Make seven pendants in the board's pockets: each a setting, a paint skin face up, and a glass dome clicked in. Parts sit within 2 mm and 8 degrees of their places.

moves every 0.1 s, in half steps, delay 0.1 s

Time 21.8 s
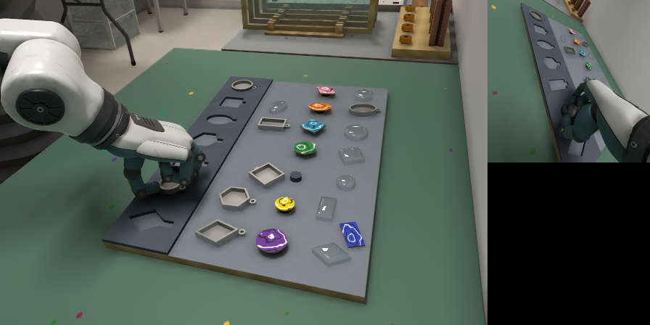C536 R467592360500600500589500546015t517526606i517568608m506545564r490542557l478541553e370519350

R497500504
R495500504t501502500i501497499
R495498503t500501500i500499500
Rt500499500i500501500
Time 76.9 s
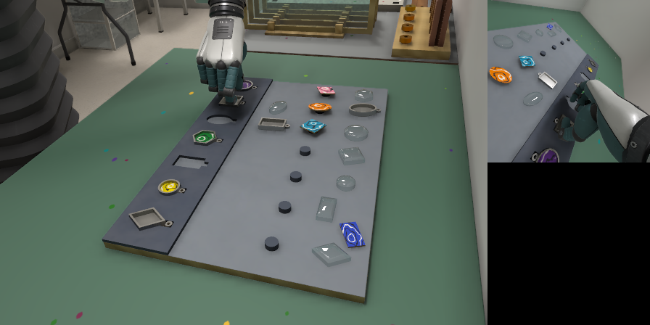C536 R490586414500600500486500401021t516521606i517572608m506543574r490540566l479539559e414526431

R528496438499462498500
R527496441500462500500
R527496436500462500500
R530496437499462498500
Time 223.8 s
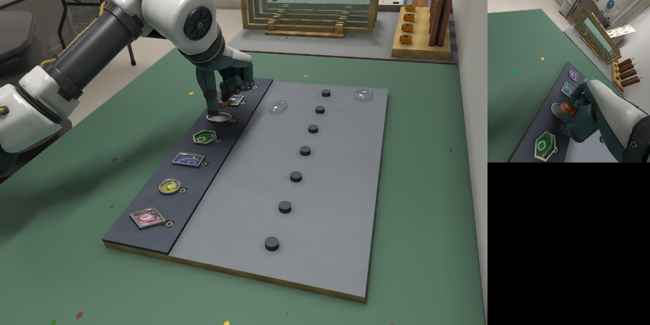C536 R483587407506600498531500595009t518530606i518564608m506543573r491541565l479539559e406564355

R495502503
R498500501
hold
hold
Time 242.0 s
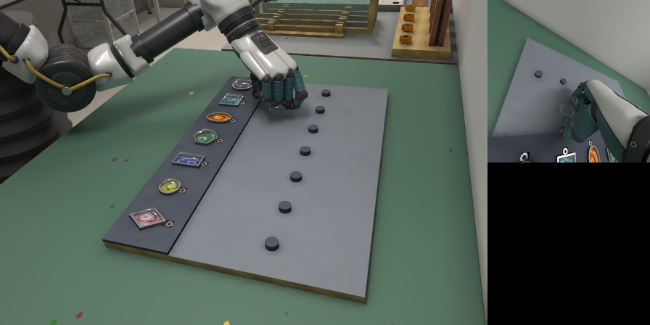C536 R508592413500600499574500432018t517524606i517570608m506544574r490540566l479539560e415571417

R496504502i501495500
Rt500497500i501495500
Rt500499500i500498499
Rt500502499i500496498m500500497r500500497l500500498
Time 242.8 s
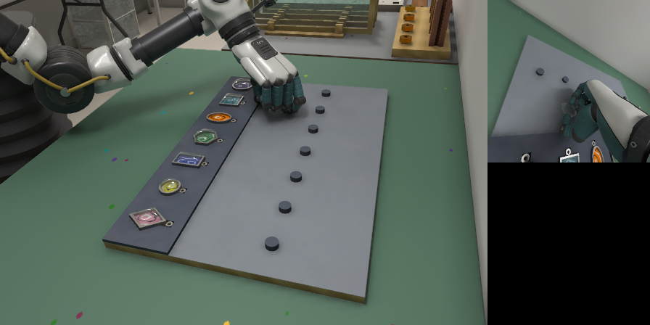C536 R507594414500600500574500432012t517528606i518564608m507544571r490540564l479539558e414571416

R498494501t500503499m500500497r500500497l500500498
R498488501m500500497r500500497l500500498
R501478502
R502466504m500500497r500501498l500501498
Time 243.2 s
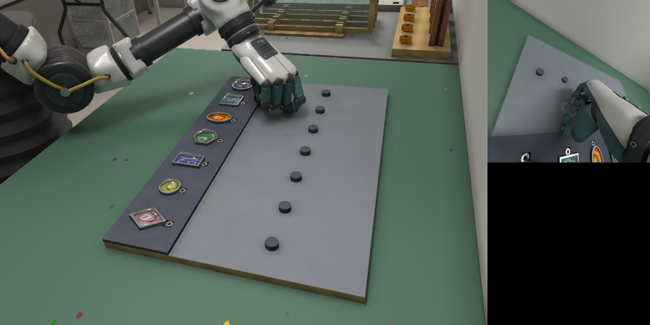C536 R507593413500600500574500432011t518528607i518564608m507544568r490540560l479540555e415571416

R502462508499494498500
R504466514500486500500
R509476523500476500500m500501498r499501498l500501499
R514484529500468500500
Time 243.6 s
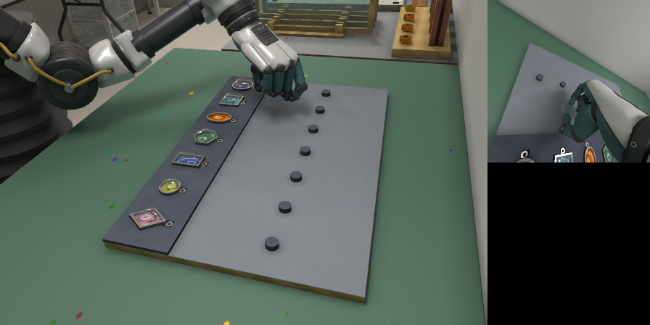C536 R509587415500600500578500437011t518528607i518564608m507544565r491541558l479541553e417569418

R515494531500462500500
R514496529500460500500
R510498526502458499500
R507496523502460499500
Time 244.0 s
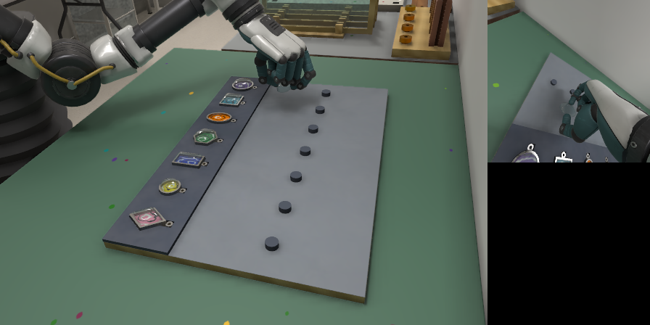C536 R512586420500600499590500456012t518528607i518564608m507545563r490542557l478542552e417569418

R503498521500460500500
R500496518499460498500
R496496515499460498500
R494494512502460499500
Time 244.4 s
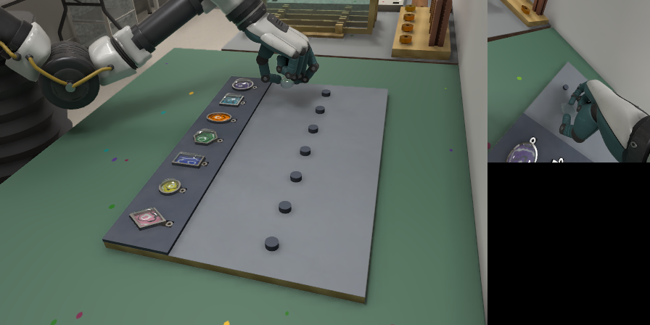C536 R513586425500600499598500482012t518528607i518564608m507545563r490542557l478542552e417570416

R493496508500460500500
R488498503500460500500
R485498501500460500500
R482496500500460500500
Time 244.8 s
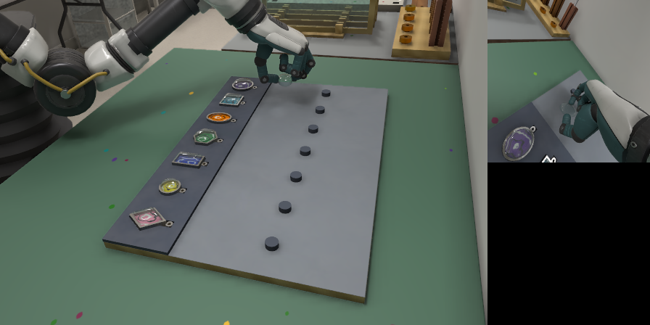C536 R512586426500600499599500510012t518528607i518564608m507545563r490542557l478542552e417571412

R480494496500460500500
R477496493502460499500
R474496488501460502500
R471496485501460502500
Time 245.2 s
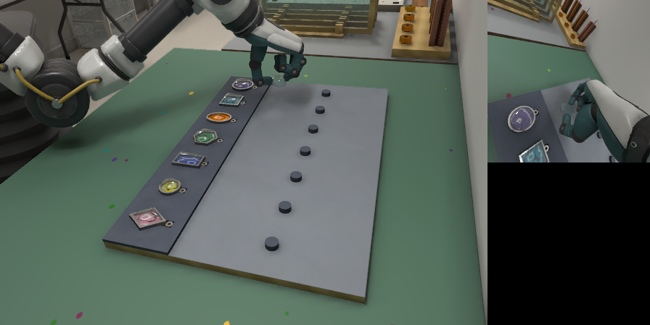C536 R509586425501600499593500537012t518528607i518564608m507545563r490542557l478542552e416572404

R467496482500460500500
R464498480500460500500
R463496478500460500500
R461496474501462502500
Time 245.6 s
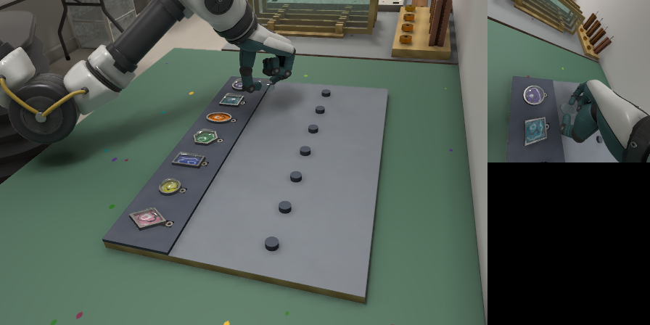C536 R503586422501600499579500561012t518528607i518564608m507545563r490542557l478542552e415573393

R455496470501460502500
R453496467502460499500
R448496465502460499500
R447496463501460502500
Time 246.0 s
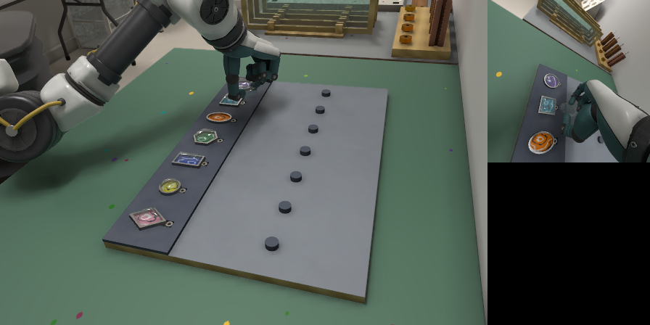C536 R494586416501600500559500580012t518528607i518564608m507545563r490542557l478542552e412572377

R448498465501464502500
R456500468501470502500
R466502474500478500500
R479504483500486500500
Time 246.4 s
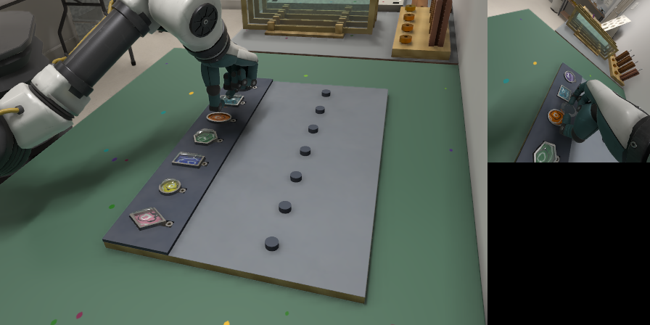C536 R484587409500600500538500593012t518528607i518564608m507545563r490542557l478542552e408566359

R488504493500492500500
hold
R498500501
hold
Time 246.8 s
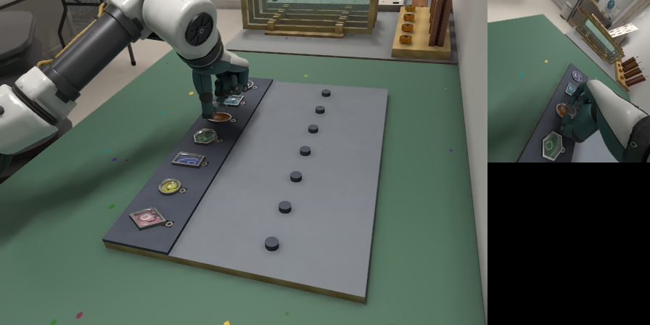C536 R482588407500600500531500595012t518528607i518564608m507545563r490542557l478542552e407563354

hold
hold
R498504501
R498512501500502500500
R498514501
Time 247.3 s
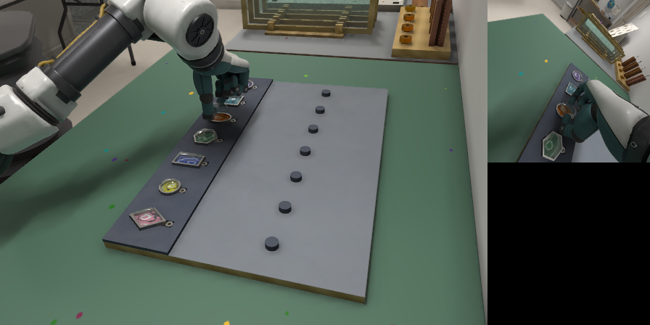C536 R482589407500600500531500595012t518528607i518564608m507545563r490542557l478542552e406564354

R498510501
R499504503
Ri501497499r500501500
R498498501t500501500i500499500
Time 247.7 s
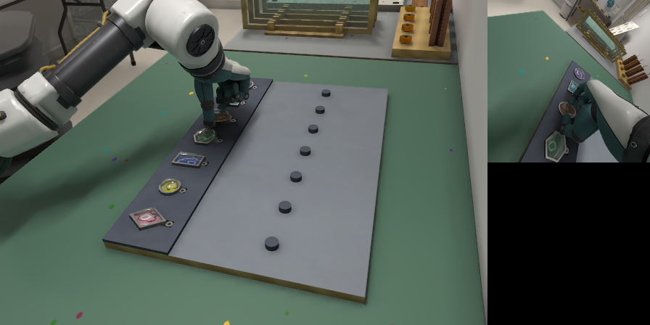C536 R482591407500600500532500595012t518528607i518565608m507545563r490542557l478542552e406565355

Rt500499500i500501500r500499500
Rt500496500i500503500r500499500
Rt500496500i500504500
hold
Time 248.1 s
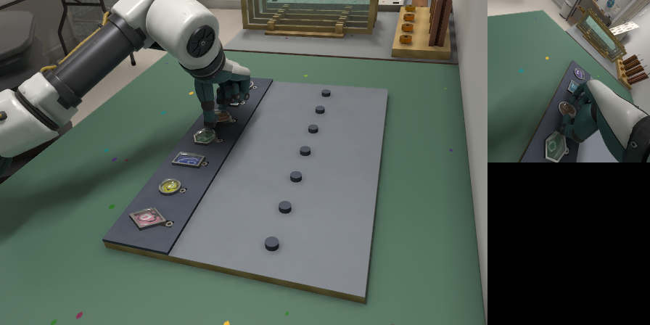C536 R482591407500600500532500595015t517526607i518567608m507545563r490541557l478542552e406565355

Ri499502500m500500501
Rm500499505r500499504l500498504
Rm500500506l500499503
Ri500500499m500500506l500500504
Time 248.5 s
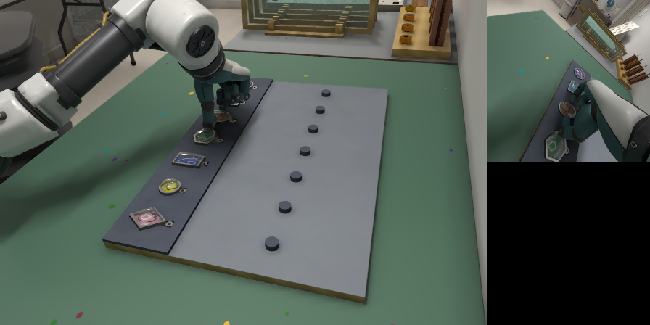C536 R482591407500600500532500595018t518524607i517569608m507544567r490540560l478540555e406565355

R498494501t499501499m500500505r500500505l500500503
R498488501m500499504l500500502
R499480503m500499503r500501503l500500502
R501480511r500500502l501500501
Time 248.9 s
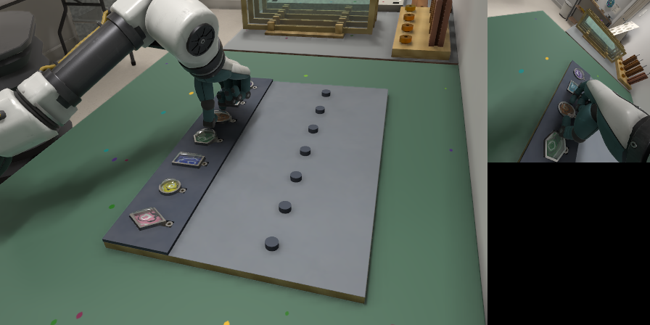C536 R482590406500600500532500595017t517525606i517569607m507544573r490540565l478540557e406564355

R503484521m500500501
R504492527
R506498526l500499501
R504504518
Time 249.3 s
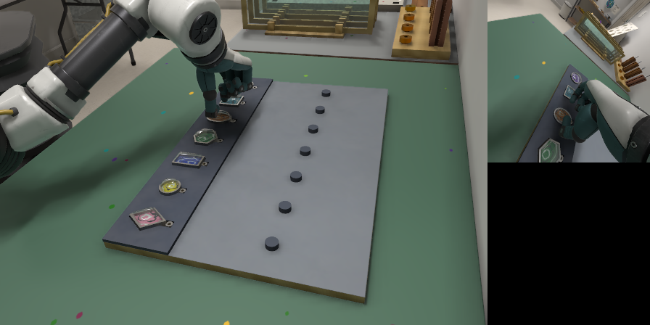C536 R483588411500600500532500595017t517525606i517569607m507544574r490540566l479540558e408567361

R500508509
R499510503
R498514501
R498520501t501499501
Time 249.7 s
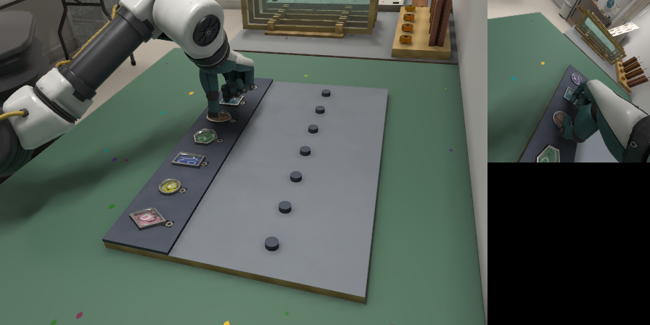C536 R484590412501600500532500595016t516526604i517569607m507544574r490540566l478539559e408568363

R498526501
R498524501t501498503
Rt501497505
hold
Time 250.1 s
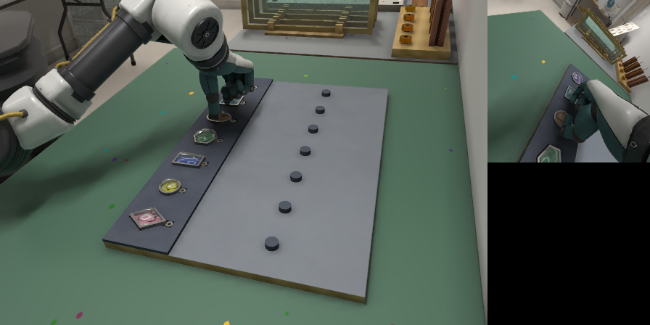C536 R484591412501600499532500595015t516526603i517569607m507544574r490540566l478539559e408569364

Rt502496506i500500501
Rt502496506
R498514501t502495507
R498500501
R498490501
R496484500501498502500t502494505
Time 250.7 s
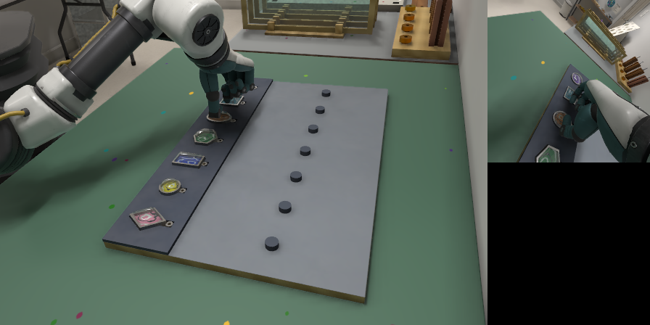C536 R484589412500600499532501595016t517525608i517569608m507544574r490540566l478539559e409568364

R490468494503494501500t498482505i498511503
R487444486502488499500t499475510i498519515
R482420475502480499500t498482512i499515514
R476408467500472500500t499494509
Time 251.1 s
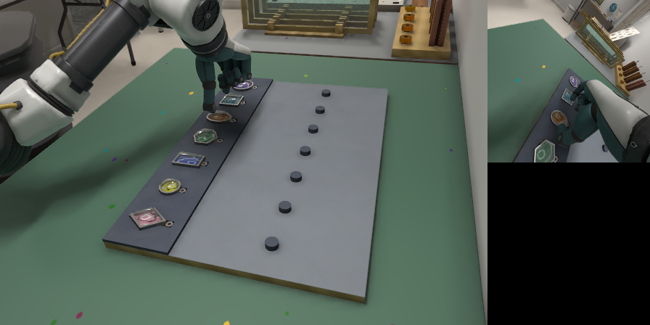C536 R482582410500600500526500596043t517505616i515584618m507544574r490540566l478539559e410565359

R472404460500466500500t498503504i500503503
R471400458500464500500t499504501
R470400456501466502500t500501501
R469400459501466502500
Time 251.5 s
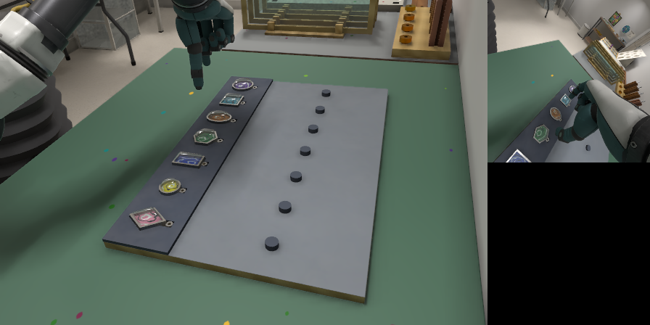C536 R477564402501600500504500600047t515505623i515589624m507544574r490540566l478539559e415548343

R473408462501468502500t500499500
R476422469501472502500
R483442477500480500500
R489462485500488500500
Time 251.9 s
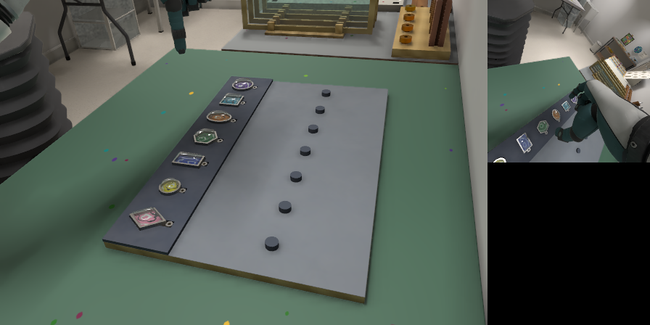C536 R472546394501600500482500598048t515504623i515590624m507544574r490540566l478539559e417529334

R495480494498494501500
R497490499
hold
hold
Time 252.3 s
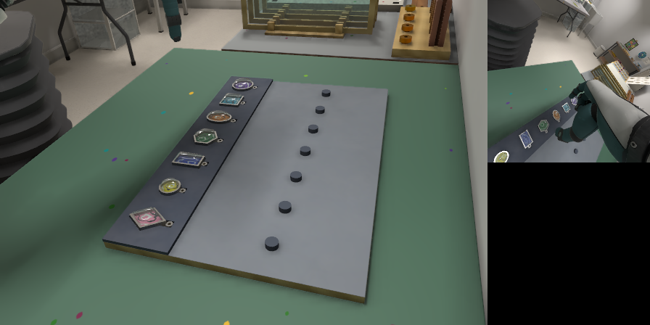C536 R471544393500600500479500598048t515504623i515590624m507544574r490540566l478539559e418529334

hold
hold
R497498504
hold
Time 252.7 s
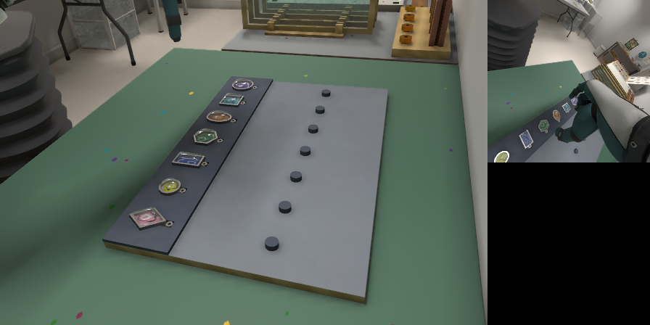C536 R471544393500600500479500598048t515504623i515590624m507544574r490540566l478539559e418529334

hold
hold
hold
hold
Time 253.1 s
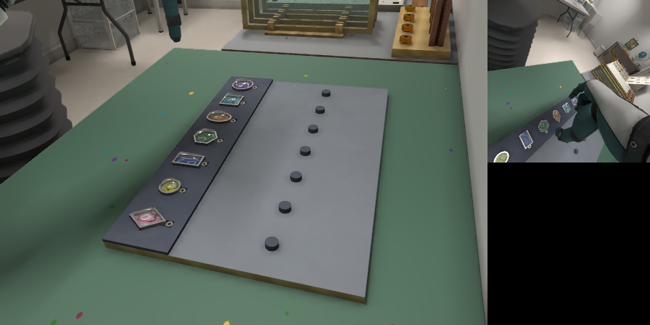C536 R471544393500600500479500598048t515504623i515590624m507544574r490540566l478539559e418529334

done
